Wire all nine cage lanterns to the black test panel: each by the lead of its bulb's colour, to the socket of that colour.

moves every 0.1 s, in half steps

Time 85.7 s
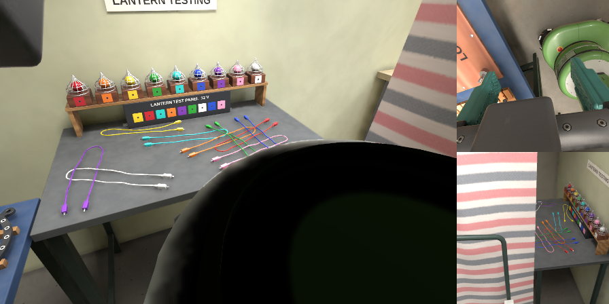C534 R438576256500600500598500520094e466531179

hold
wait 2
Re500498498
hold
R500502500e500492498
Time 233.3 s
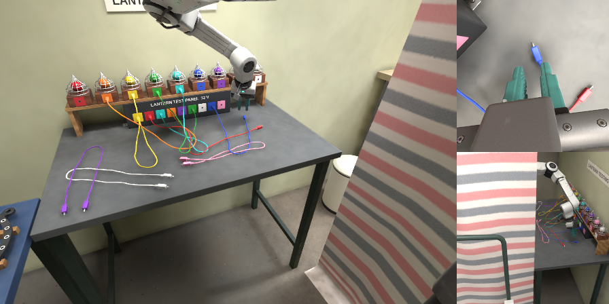C534 R518608496506593537599500484022e461505432

R518530512500510500500
R507516506500504500500
R502504502
hold
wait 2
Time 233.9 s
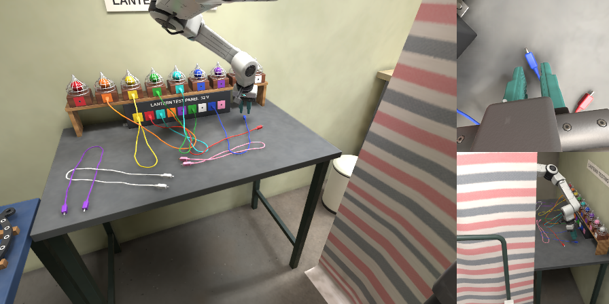C534 R520611497507593537598500480022e463509433

R502506502500494500500
R501514506500486500500
R500520508500478500500
R498522510500472500500
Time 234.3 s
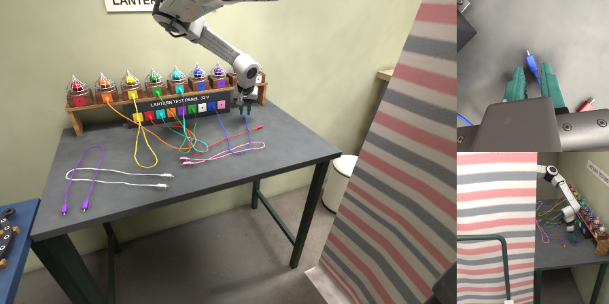C534 R520614498504593537599500490022e466511434

R499524506500472500500
R499522506500476500500e525516508
R501520504e519510506
R500518502500496500500
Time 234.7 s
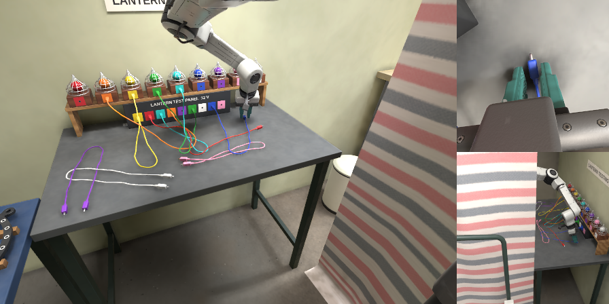C534 R520619499498593537600500506022e470515435

R500510500
hold
hold
R500500498500500500478
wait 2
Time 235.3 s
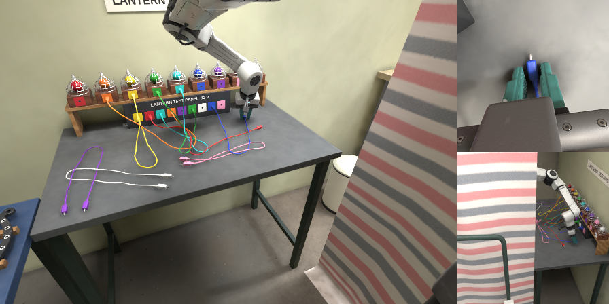C534 R520620499498593537600500506022e471516435

hold
hold
hold
hold
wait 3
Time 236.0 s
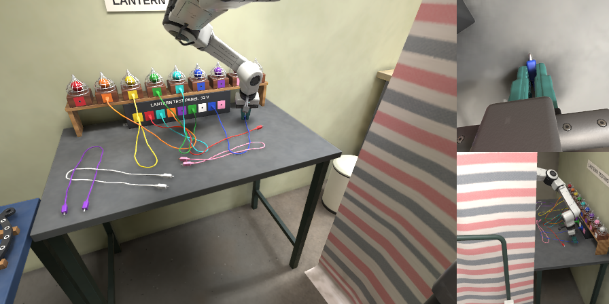C534 R520620499498593537600500506011e471516435

R502482500
R506464499502502500500
R513442497500510500500
R526428494500518500500e488450508
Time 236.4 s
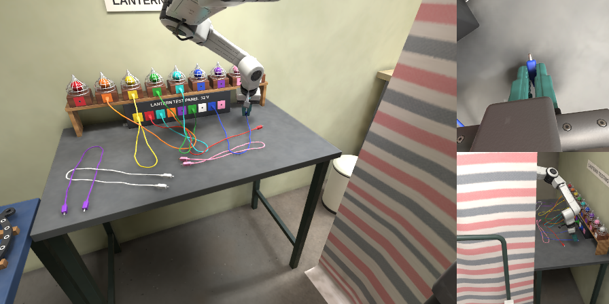C534 R521614499499593538600500503011e469512435

R548418486500530500500e493438511
R571422475500540500500
R588444467500548500500
R598470459500550500500
